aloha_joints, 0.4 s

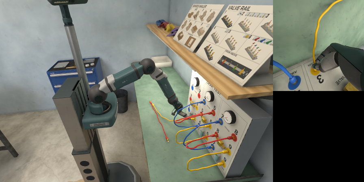R joints -13 63 90 -9 -110, 702 110 81, 75 -41 -52, -3 76 -65, 0, tips 17 35 125, 17 53 125, 6 43 67. Torso joints 780. Base. Camera 264 -769 909, 3 86 -52, 100 -7 -6
[-0.226, 1.095, 1.568, -0.155, -1.916, 0.00, 0.017, 0.035, 0.125, 0.017, 0.053, 0.125, 0.006, 0.043, 0.067, 0.780, 0.000, 0.000, 0.000]

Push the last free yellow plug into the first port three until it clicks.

[-0.256, 1.005, 1.755, -0.261, -1.911, 0.24, 0.015, 0.020, 0.124, 0.015, 0.073, 0.125, 0.006, 0.043, 0.074, 0.781, 0.000, 0.000, 0.000]
